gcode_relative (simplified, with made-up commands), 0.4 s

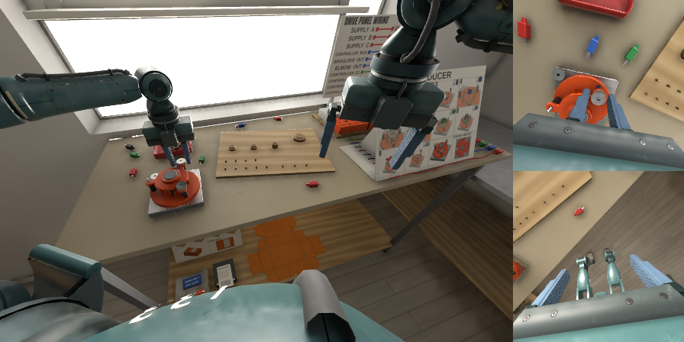R 408 -86 219, 0 0 -100, 0 -100 0, 110. L 450 340 81, -1 0 -100, 52 -85 0, 32. Base. Camera 109 21 424, 71 19 -68, 26 -97 0

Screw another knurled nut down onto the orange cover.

T2 G91 G1 X0.1 Y0.0 Z-0.8 A0.0 B0.0 C44.2 S32.1
